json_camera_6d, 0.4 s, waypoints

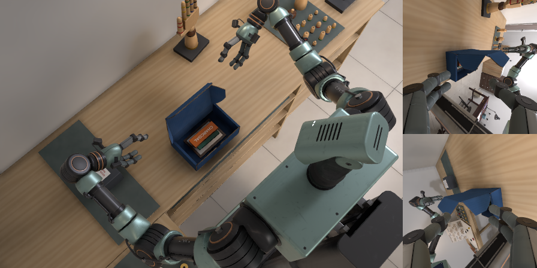R 97 -260 1351, -55 77 32, 57 7 82, 69, tips 0 -44 146, 12 42 147, -12 43 147. L -202 42 1241, 66 -24 71, 40 -69 -61, 70, tips 0 44 146, 12 -43 147, -12 -43 147. Base. Camera 1402, -1 -37 -93
{"right": {"position": [0.097, -0.260, 1.351], "rotation": [-0.608, -0.629, 0.485, 0.573, 0.075, 0.816], "gripper": 0.069, "thumb": [0.000, -0.044, 0.146], "index": [0.012, 0.042, 0.147], "middle": [-0.012, 0.043, 0.147]}, "left": {"position": [-0.202, 0.042, 1.241], "rotation": [-0.633, -0.686, 0.359, 0.400, -0.687, -0.606], "gripper": 0.070, "thumb": [0.000, 0.044, 0.146], "index": [0.012, -0.043, 0.147], "middle": [-0.012, -0.043, 0.147]}, "base": [0.000, 0.000, 0.000]}

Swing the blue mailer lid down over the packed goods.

{"right": {"position": [0.057, -0.213, 1.365], "rotation": [-0.563, -0.590, 0.578, 0.614, 0.169, 0.771], "gripper": 0.070, "thumb": [0.000, -0.044, 0.146], "index": [0.012, 0.043, 0.147], "middle": [-0.012, 0.043, 0.147]}, "left": {"position": [-0.192, 0.014, 1.252], "rotation": [-0.684, -0.476, 0.552, 0.157, -0.836, -0.526], "gripper": 0.070, "thumb": [0.000, 0.044, 0.146], "index": [0.012, -0.043, 0.147], "middle": [-0.012, -0.044, 0.147]}, "base": [0.000, 0.000, 0.000]}
